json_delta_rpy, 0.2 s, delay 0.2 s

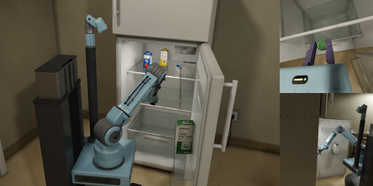R 285 626 607, 22 78 -58, 97 -25 2, 26. Base. Camera 299 -1101 1401, -7 92 -39, 100 9 3

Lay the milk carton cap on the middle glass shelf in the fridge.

{"arm": {"grip": 0.00}, "base": {"forward": -0.7, "left": -2.3, "turn_left": 0.0}}
